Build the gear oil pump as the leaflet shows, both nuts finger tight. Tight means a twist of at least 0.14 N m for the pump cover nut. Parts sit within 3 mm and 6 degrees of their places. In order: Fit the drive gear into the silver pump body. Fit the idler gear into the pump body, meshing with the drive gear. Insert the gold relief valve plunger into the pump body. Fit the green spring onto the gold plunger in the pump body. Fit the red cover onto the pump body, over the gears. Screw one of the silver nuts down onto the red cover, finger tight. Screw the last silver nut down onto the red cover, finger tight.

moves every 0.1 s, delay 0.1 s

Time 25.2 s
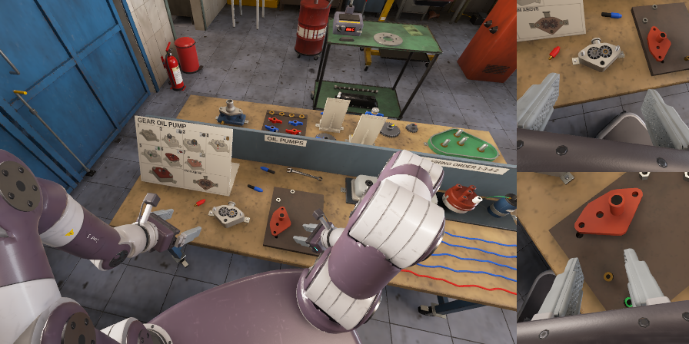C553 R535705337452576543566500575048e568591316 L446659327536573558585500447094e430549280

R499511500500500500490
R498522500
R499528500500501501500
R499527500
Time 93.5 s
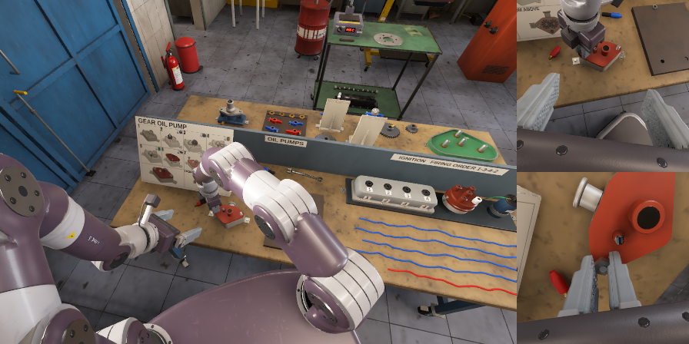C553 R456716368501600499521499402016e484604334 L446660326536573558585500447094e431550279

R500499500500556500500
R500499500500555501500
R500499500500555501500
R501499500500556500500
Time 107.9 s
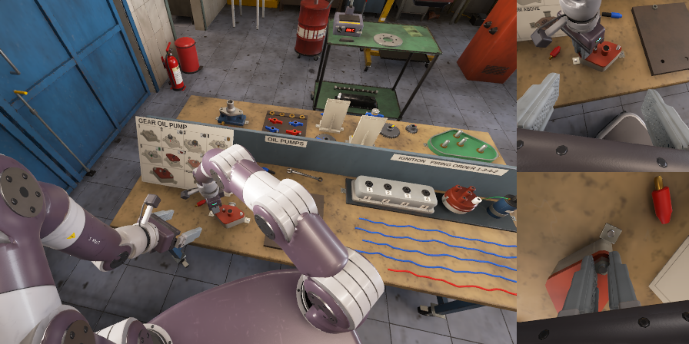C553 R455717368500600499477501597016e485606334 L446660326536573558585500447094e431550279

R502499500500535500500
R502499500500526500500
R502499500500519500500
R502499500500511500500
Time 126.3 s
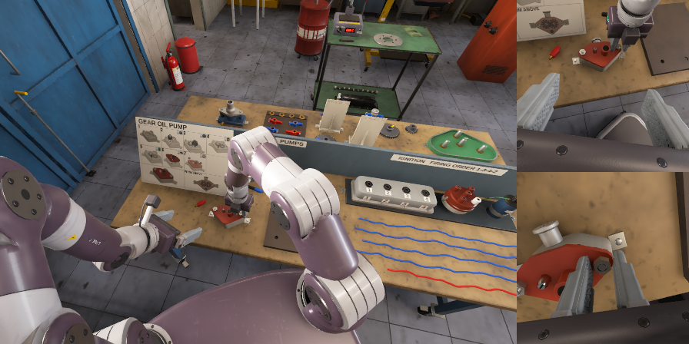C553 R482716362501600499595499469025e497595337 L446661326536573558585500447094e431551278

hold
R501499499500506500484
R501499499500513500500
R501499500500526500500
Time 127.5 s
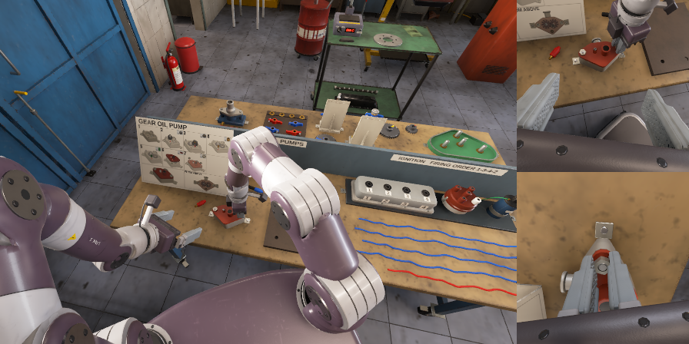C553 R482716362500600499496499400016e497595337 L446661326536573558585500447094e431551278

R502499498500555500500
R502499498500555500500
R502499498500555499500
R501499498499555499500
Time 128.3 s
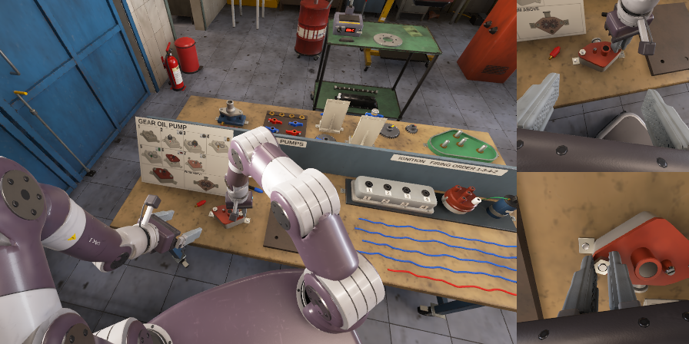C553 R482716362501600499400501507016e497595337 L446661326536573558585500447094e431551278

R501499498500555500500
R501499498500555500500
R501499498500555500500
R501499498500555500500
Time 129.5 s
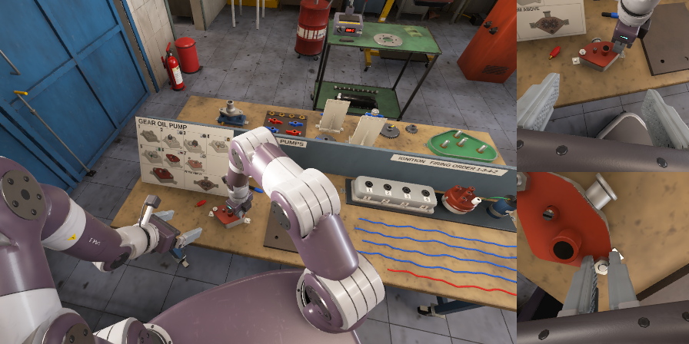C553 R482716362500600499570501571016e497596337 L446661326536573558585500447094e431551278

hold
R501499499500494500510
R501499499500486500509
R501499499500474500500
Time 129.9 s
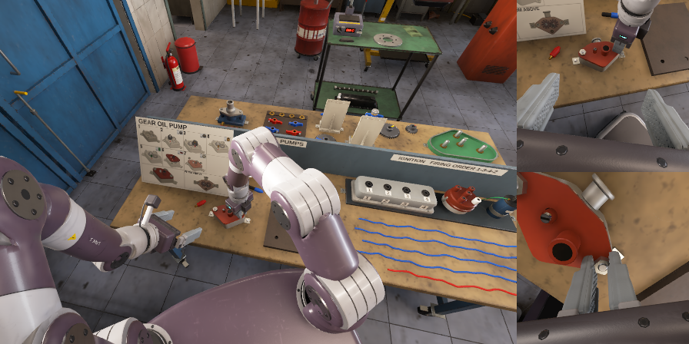C553 R482717362500600499567501574027e497596337 L446661326536573558585500447094e431551278

R500499499500462500500
R500499500500453500500
R500499500500448500500
R500499499500445500500
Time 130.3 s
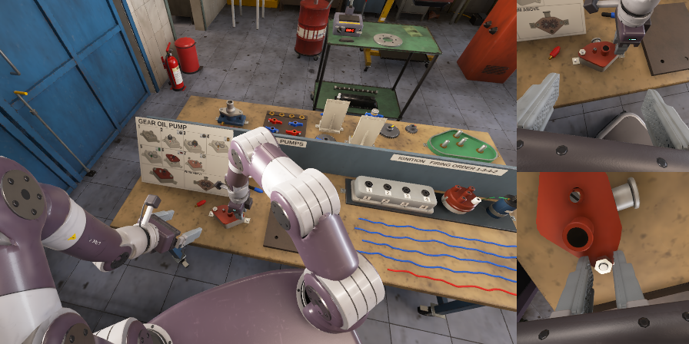C553 R482716362501600499516501599025e497596337 L446661326536573558585500447094e431551278

R501499499500445501500
R501499499500445501500
R501499499500444500500
R500500499500444500500
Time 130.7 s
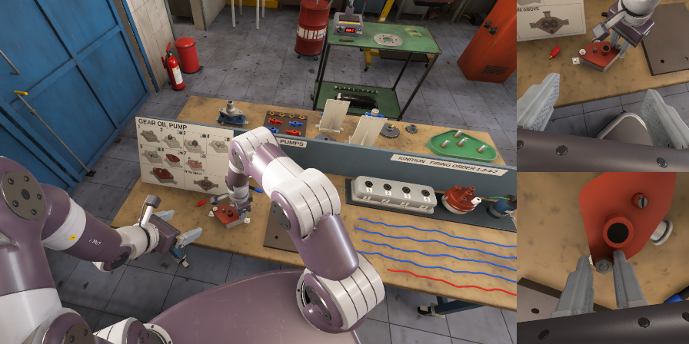C553 R482716362500600499440501580025e497595337 L446661326536573558585500447094e431551278

R500500500500445500500
R501499500500445500500
R501499499500444500500
R501499499500444500500
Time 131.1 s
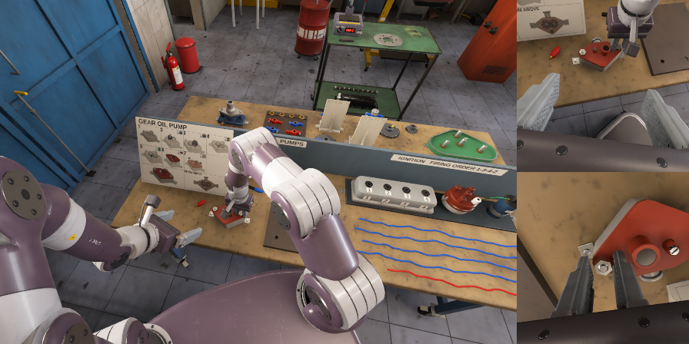C553 R482717362501600499401501512025e497596337 L446661326536573558585500447094e431551278

R500499499500445500500
R500499499500445500500
R500499499499445500500
R501499499500445500500
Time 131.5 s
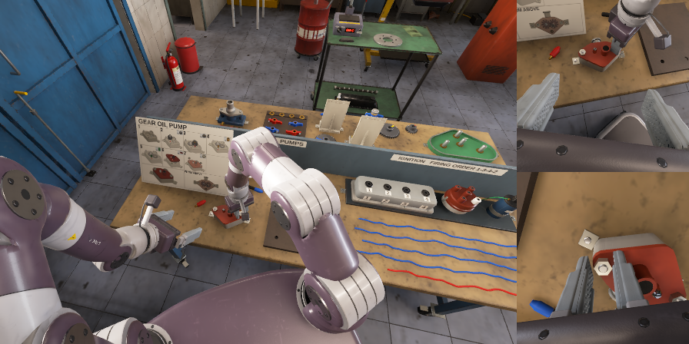C553 R482717362501600499416500446025e497596337 L446661326536573558585500447094e431551278

R501499499500444500500
R501499499500444500500
R500499500500445500500
R500499500500445500500
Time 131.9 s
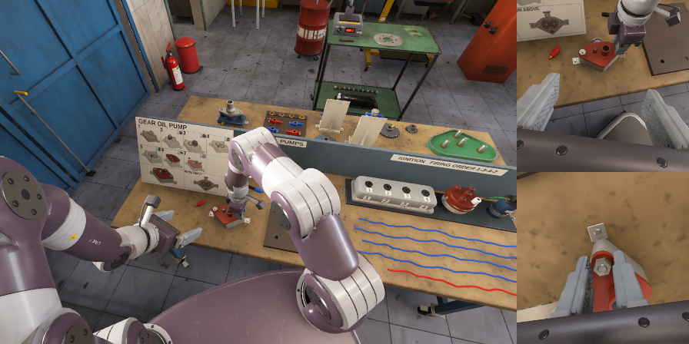C553 R482716362501600499481499402025e497596337 L446661326536573558585500447094e431551278

R501499499500445500500
R501500499500444500500
R501500499500444501500
R500499499500444501500
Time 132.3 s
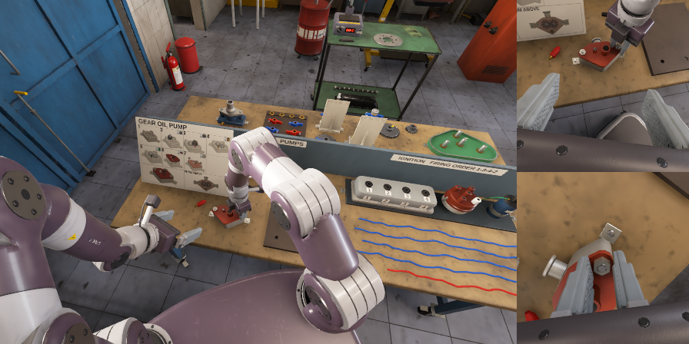C553 R482717362501600499557499418025e497596337 L446661326536573558585500447094e431551278

R501499499500448500500
R501499499500467500500
R500499499500487500500
hold
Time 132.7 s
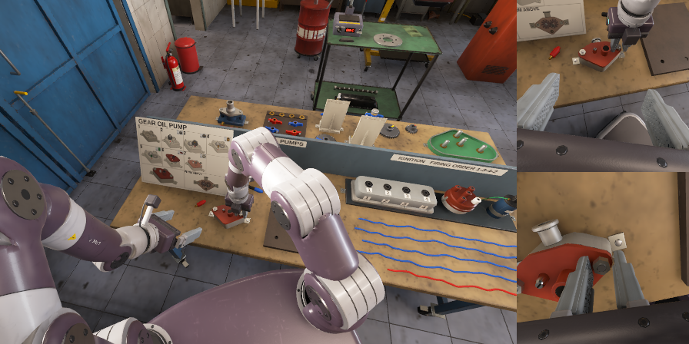C553 R482717362501600499596499472025e497596337 L446661326536573558585500447094e431551278

hold
R501499499500506500484
R501499499500514500500
R501499499500526500500
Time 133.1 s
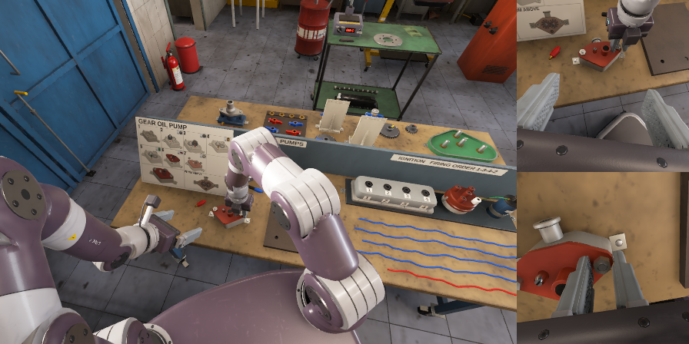C553 R482716362501600499596499472016e497596337 L446661326536573558585500447094e431551278

R501499499500538500500
R501499499500548500500
R501499499500553500500
R502499499500555499500
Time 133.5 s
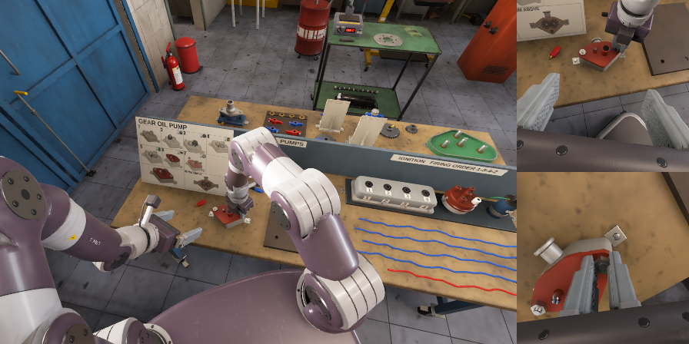C553 R482716362500600499570499429016e497596337 L446661326536573558585500447094e431551278

R502499499500555499500
R502499499500556500500
R502499499500556500500
R502499498500556499500
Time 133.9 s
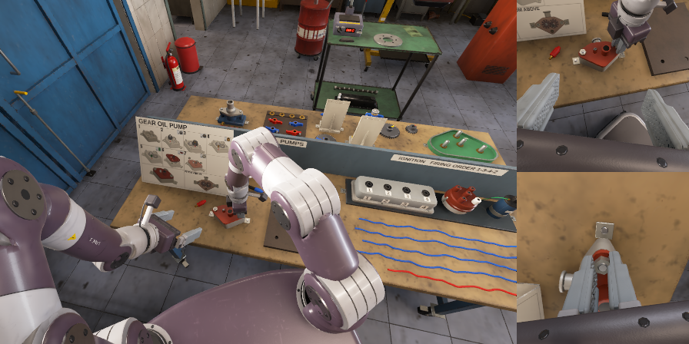C553 R482717362500600499488499401016e497596337 L446661326536573558585500447094e431551278

R502499498500555499500
R502499498500556500500
R502499498500556500500
R502499498500555500500
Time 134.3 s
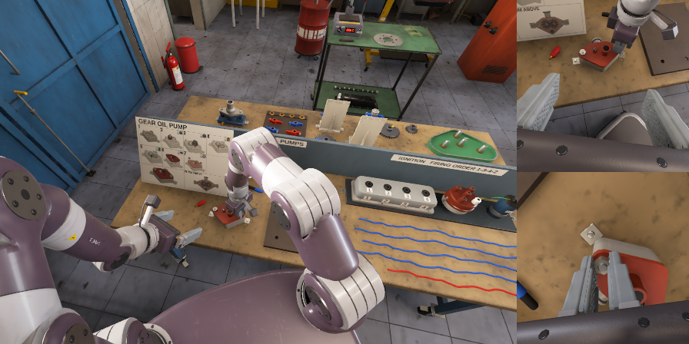C553 R482717362500600499426500433016e497596337 L446661326536573558585500447094e431551278

R501499498500556500500
R501499498499556500500
R501499498499556500500
R501499498500555500500
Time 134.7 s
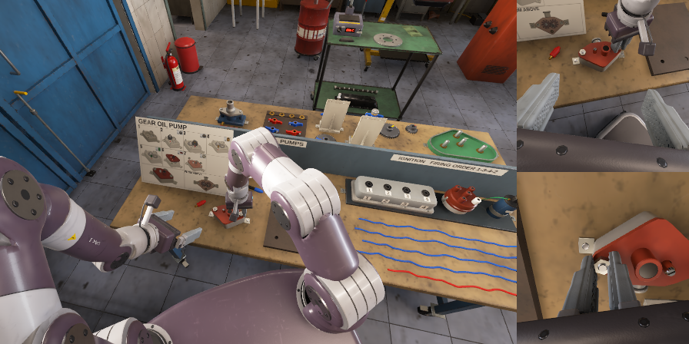C553 R482717362500600499400501507016e497596337 L446661326536573558585500447094e431551278

R501499498500556499500
R501499498500556500500
R501499498500556500500
R501499498500556500500
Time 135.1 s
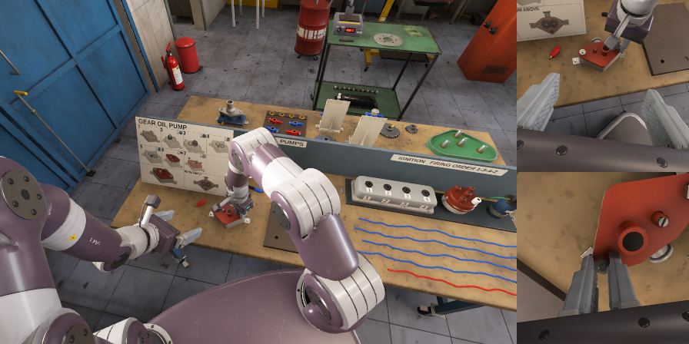C553 R482717362500600499443501582016e497596337 L446661326536573558585500447094e431551278

R501500498500556500500
R501500498500555500500
R501499498500556500500
R501500499500556500500
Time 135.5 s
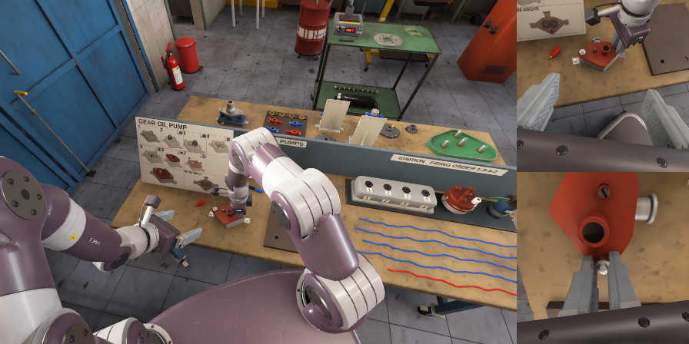C553 R482717362500600499510501599016e497596337 L446661326536573558585500447094e431551278

R501500499500552499500
R501499499500534499500
R501499499500513500500
hold
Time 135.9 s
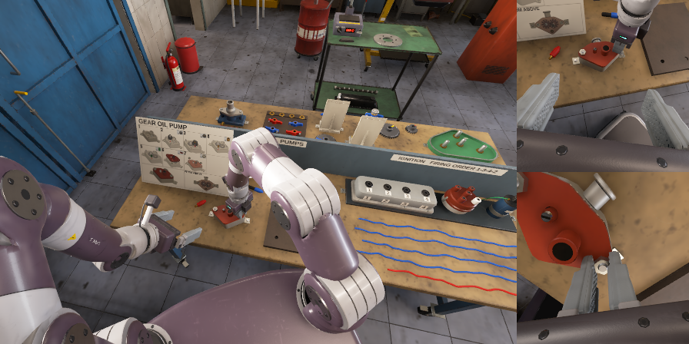C553 R482717362501600499572500569016e497596337 L446661326536573558585500447094e431551278

hold
R501499499500494500510
R501499499500486500509
R500499499500474500500
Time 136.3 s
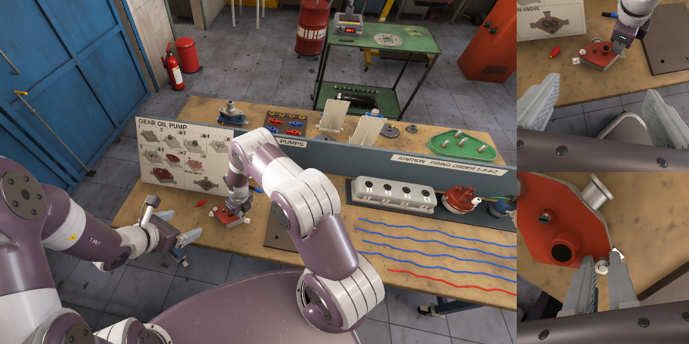C553 R482717362501600499570500571026e497596337 L446661326536573558585500447094e431551278

R500499499500463500500
R500499500500453500500
R501499500500447500500
R501500499500445501500
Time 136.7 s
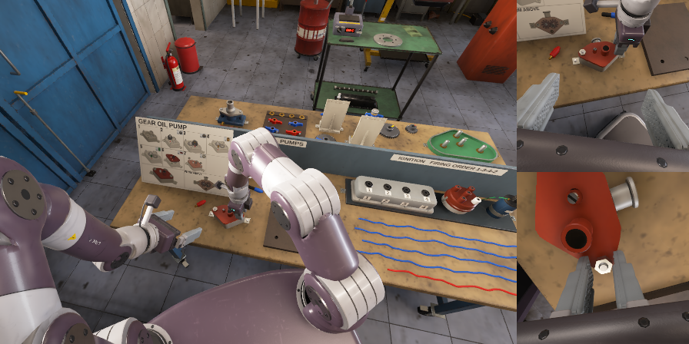C553 R482717362501600499518501598025e497596337 L446661326536573558585500447094e431551278

R501500499500445501500
R500499499500445500500
R500498500500444500500
R500499499500444500500
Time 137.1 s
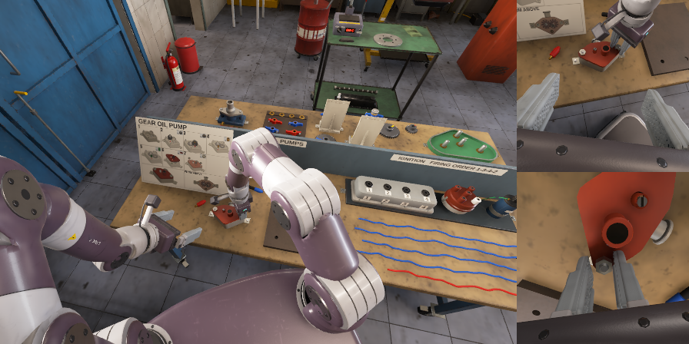C553 R482717362501600499442501581025e497596337 L446661326536573558585500447094e431551278

R501499499500445500500
R501499499500445500500
R501499500499445500500
R500500499499444500500
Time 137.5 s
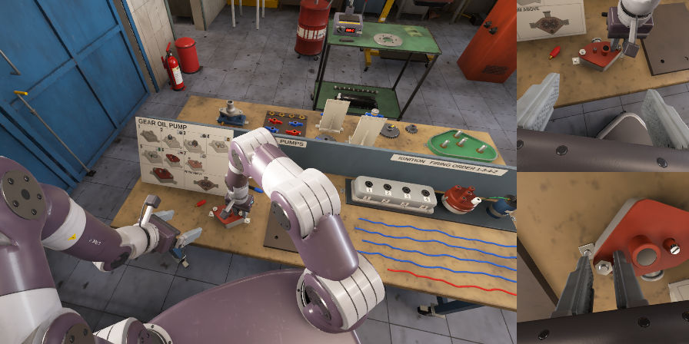C553 R482717362501600499403501525025e497596337 L446661326536573558585500447094e431551278

R500500499500444500500
R501499499500445500500
R501499499500445500500
R501499499500445501500
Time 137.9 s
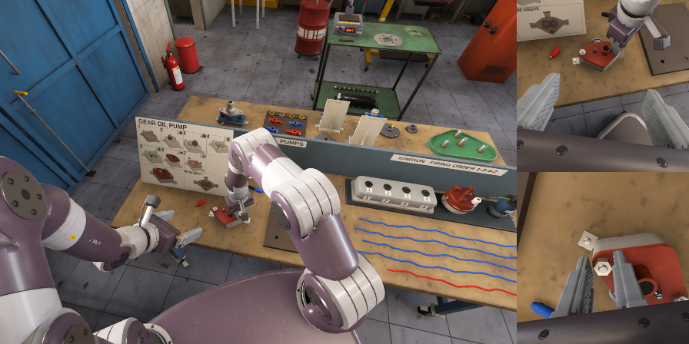C553 R482717362501600499421500439025e497596337 L446661326536573558585500447094e431551278

R500499499500445501500
R500499500500444500500
R501499500500444500500
R501499499500444500500
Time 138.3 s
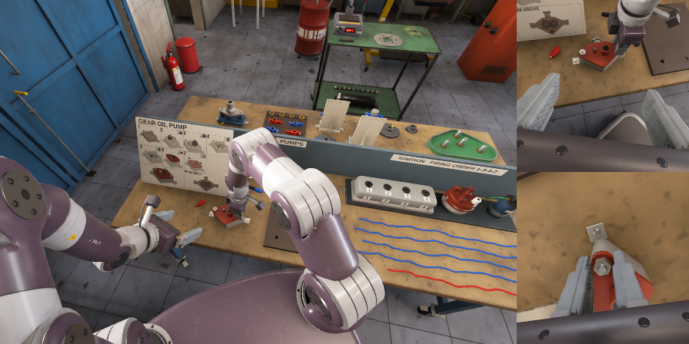C553 R482717362500600499479499402025e497596337 L446661326536573558585500447094e431551278

R501499499500445500500
R500499499500445500500
R500499499500444500500
R500499499500445501500
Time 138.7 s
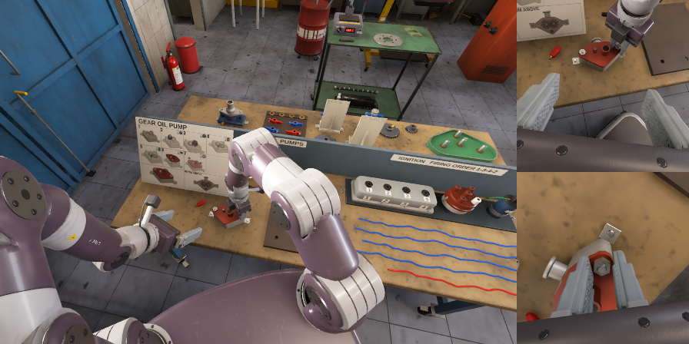C553 R482717362501600499564498423025e497596337 L446661326536573558585500447094e431551278

R501499499500448501500
R501499499500467500500
R501499499500487500500
hold
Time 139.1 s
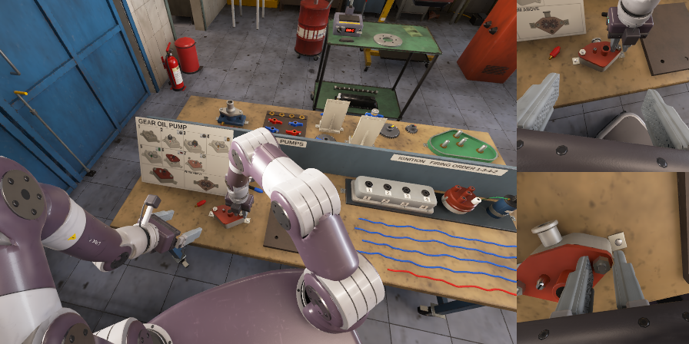C553 R482717362501600499595499470025e497596337 L446661326536573558585500447094e431551278

hold
R500500500500506500484
R500500500500514500500
R501499499500526500500
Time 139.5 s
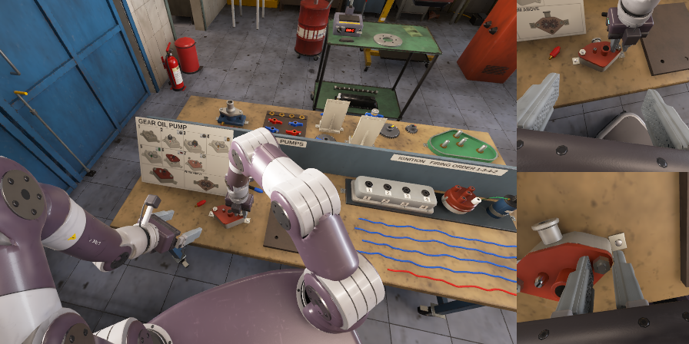C553 R482717362500600498595499470016e497596337 L446661326536573558585500447094e431551278

R501499499500538500500
R501499499500547499500
R501499499500553499500
R501500499500555499500
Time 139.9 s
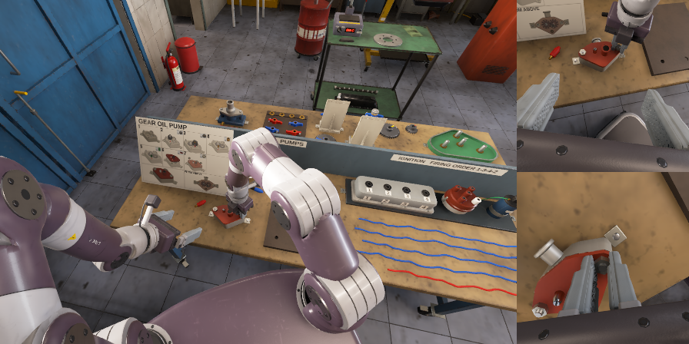C553 R482717362500600498569499427016e497596337 L446661326536573558585500447094e431551278

R502500499500555500500
R502500499500555500500
R502500499500555499500
R502500498500556499500
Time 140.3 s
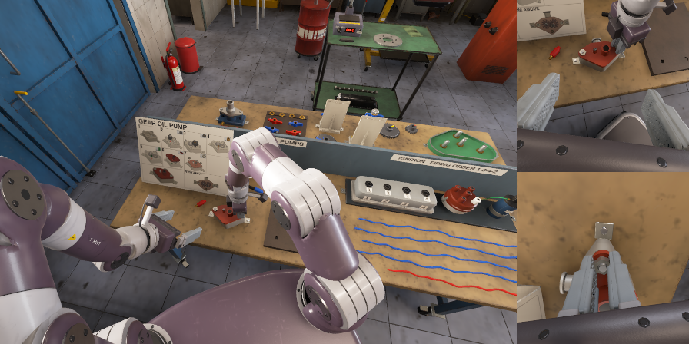C553 R482717362500600499496499400016e497596337 L446661326536573558585500447094e431551278

R502500498500556499500
R502500498500556500500
R502500498500556500500
R501500498500555500500
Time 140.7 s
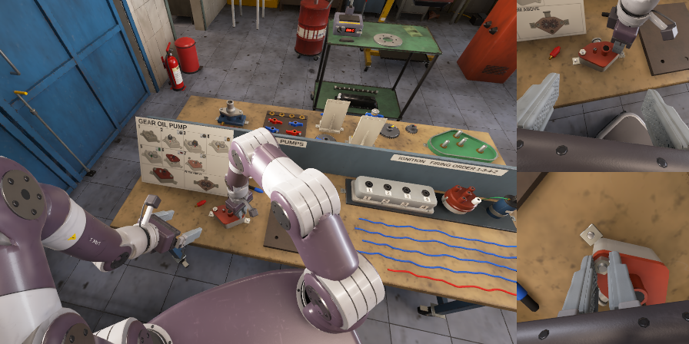C553 R482717362500600499425499434016e497596337 L446661326536573558585500447094e431551278

R501500498500555499500
R501500498500556499500
R501500498500556500500
R501500498500555500500
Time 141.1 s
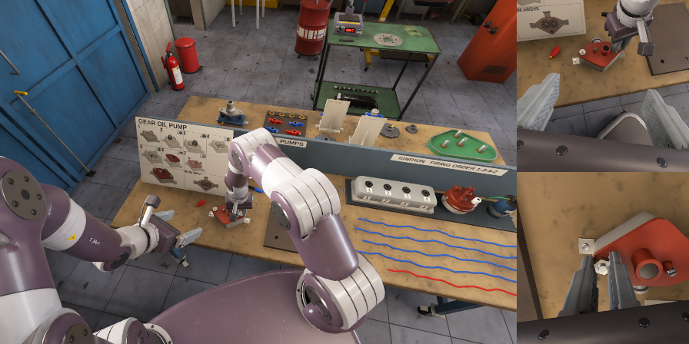C553 R482717362501600499400501508016e497596337 L446661326536573558585500447094e431551278

R501500498500556500500
R501500498500556500500
R501500498500555500500
R501500498500556500500
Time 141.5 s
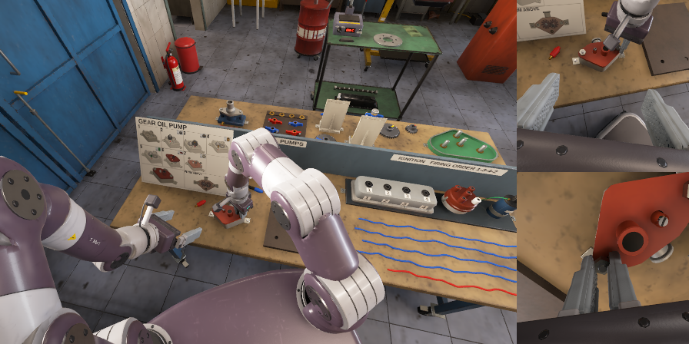C553 R482717362501600499436501577016e497596337 L446661326536573558585500447094e431551278

R501500498500556500500
R501500498500556500500
R501500498500555500500
R501500498500555500500
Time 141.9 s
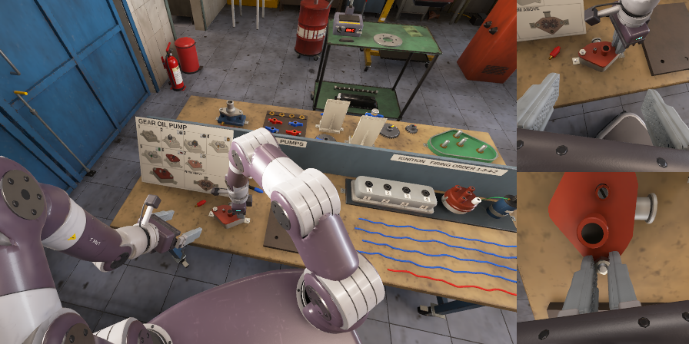C553 R482717362500600499522501598016e497596337 L446661326536573558585500447094e431551278

R501500499500552500500
R501499499500534500500
hold
R501499499500502500500
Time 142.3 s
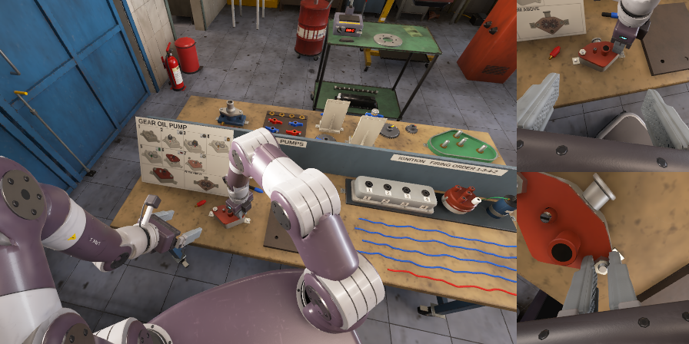C553 R482717362500600499573501569016e497596337 L446661326536573558585500447094e431551278

hold
hold
R501499499500494500510
R501499499500486500509
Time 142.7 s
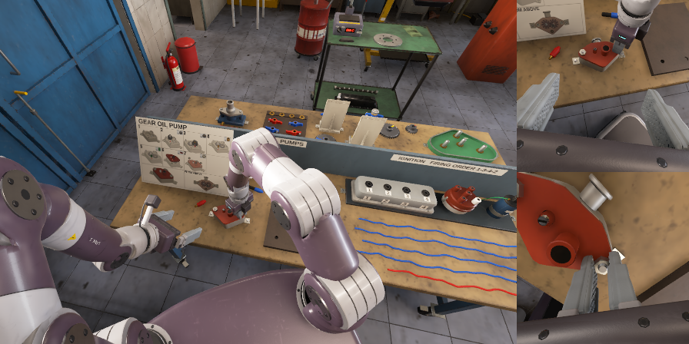C553 R482717362500600499572501569016e497596337 L446661326536573558585500447094e431551278

R501499499500474500500
R500499499500463500500
R500499500500452500500
R500500500500446500500
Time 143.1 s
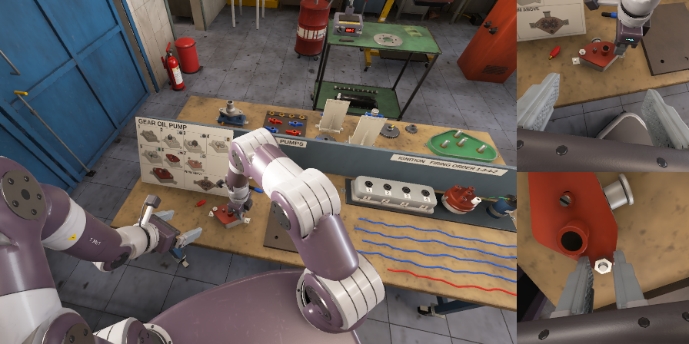C553 R482717362501600499537501593025e497596337 L446661326536573558585500447094e431551278

R500499499500443500500
R500499499500442500500
R501499499500442501500
R501499499500442501500
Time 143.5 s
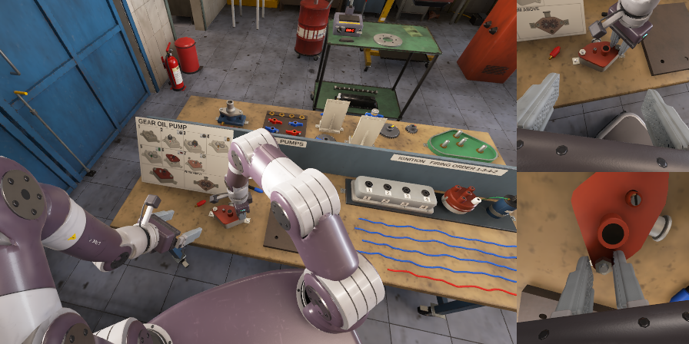C553 R482717362501600499448501585025e497596337 L446661326536573558585500447094e431551278

R501499499500442500500
R500499500500442500500
R500500500500442500500
R501499499500442500500
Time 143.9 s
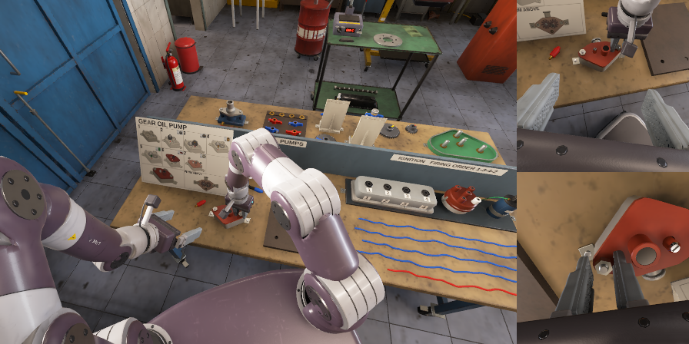C553 R482717362500600499402501518025e497596337 L446661326536573558585500447094e431551278

R501499499500442500500
R500499499500442500500
R500500499500442500500
R501499499500442500500
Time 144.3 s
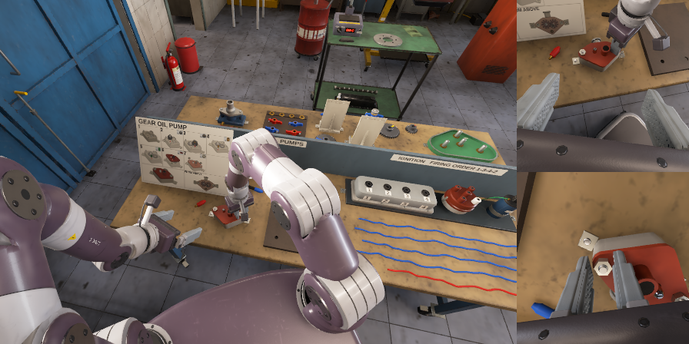C553 R482717362501600499415500448025e497596337 L446661326536573558585500447094e431551278

R501499500500442500500
R501499500500442500500
R500499499500443500500
R500499499500446500500
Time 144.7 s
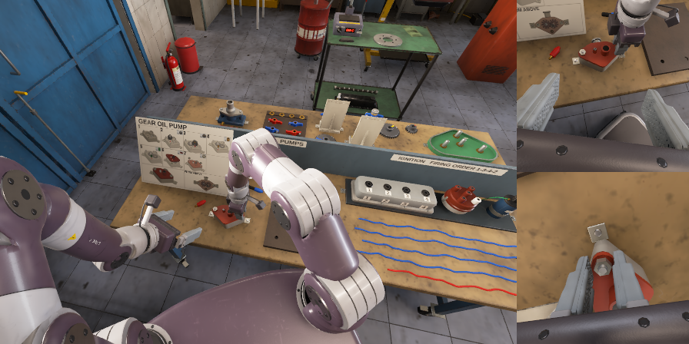C553 R482717362501600499482499402025e497596337 L446661326536573558585500447094e431551278

R501499499500465500500
R501499499500486500500
hold
hold
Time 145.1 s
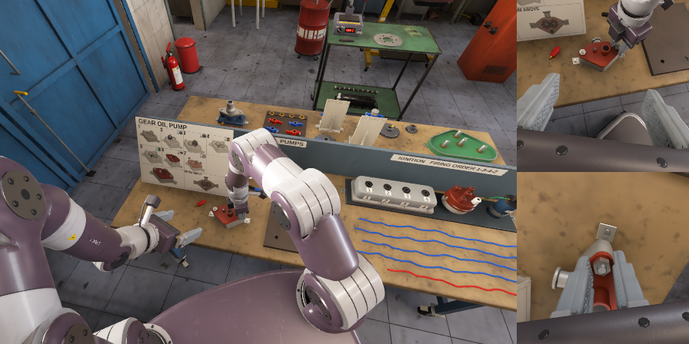C553 R482717362501600499523499403025e497596337 L446661326536573558585500447094e431551278

R500499499500506500481
R500499499500514500500
R501500498500526500500
R501500498500538500500
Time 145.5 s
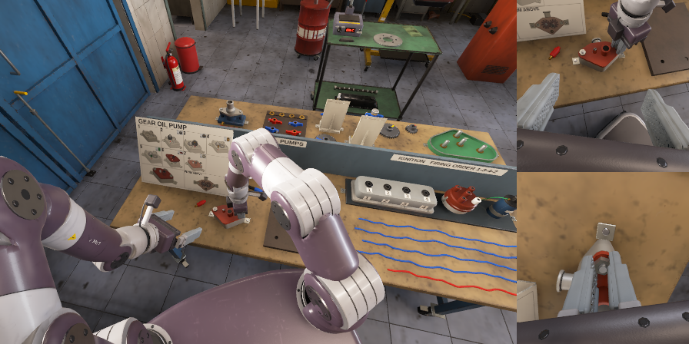C553 R482717362501600499510499400016e497596336 L446661326536573558585500447094e431551278

R501500498500546500500
R501500499500551500500
R501500499500553500500
R501500499500553500500
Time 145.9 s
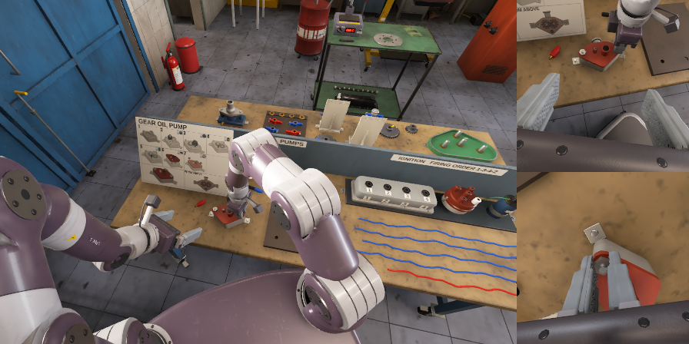C553 R482717362500600499445499416016e497596337 L446661326536573558585500447094e431551278

R501500499500553500500
R501500499500553500500
R501500499500553500500
R501500499500553500500
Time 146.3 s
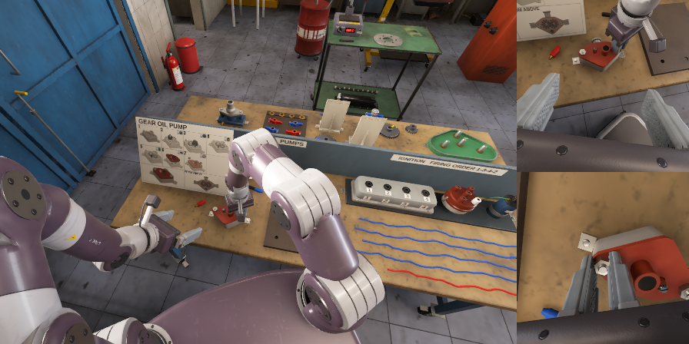C553 R482717362500600499403500478016e497596337 L446661326536573558585500447094e431551278

R501500499500553500500
R501500499500553500500
R501500499500553500500
R501500499500553500500
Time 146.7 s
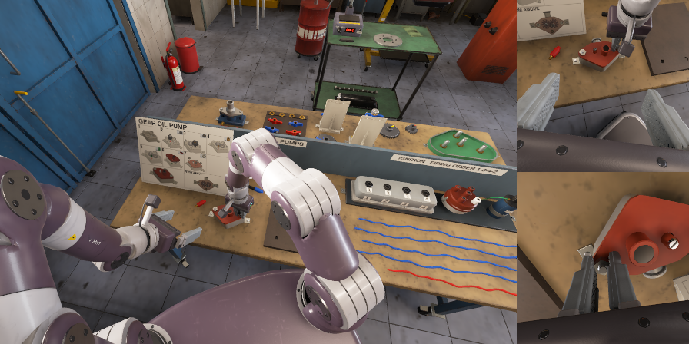C553 R482717362500600499420501559016e497596337 L446661326536573558585500447094e431551278

R501500499500553500500
R501500499500553500500
R501500499500554500500
R501500498500552500500
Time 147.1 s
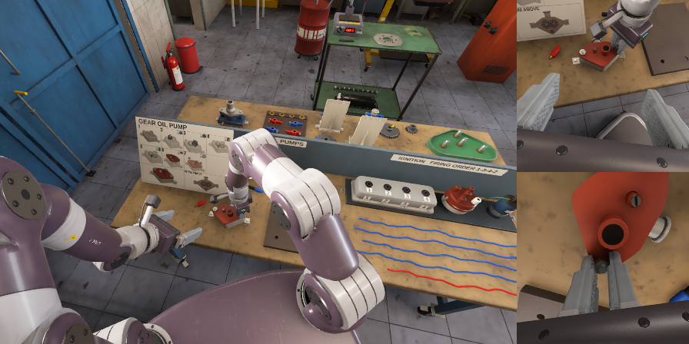C553 R482717362500600499474501597016e497596337 L446661326536573558585500447094e431551278

R502500498500544500500
R502500498500535500500
R502500498499526500500
R501500498499519499500
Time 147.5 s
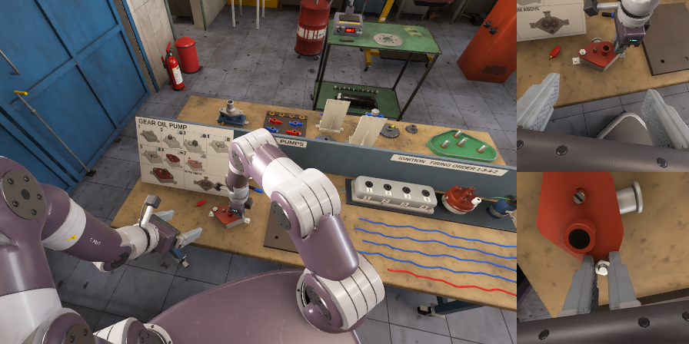C553 R482717362500600499536501593016e498596337 L446661326536573558585500447094e431551278

R501500498500511499500
R501500498500505500500
hold
hold
